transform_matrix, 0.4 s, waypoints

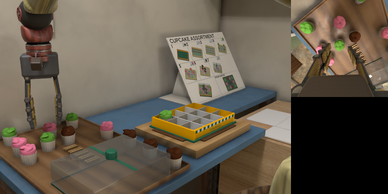R 677 -418 96, 0 0 -100, -81 -59 0, 52. Camera 125 243 393, 35 -89 -28, -93 -36 0
matrix: 0.591 -0.807 -0.004 0.677 -0.807 -0.591 0.004 -0.418 -0.005 0.001 -1.000 0.096; gripper: 0.052

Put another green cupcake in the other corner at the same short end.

matrix: 0.591 -0.807 -0.002 0.677 -0.807 -0.591 -0.003 -0.419 0.001 0.004 -1.000 0.058
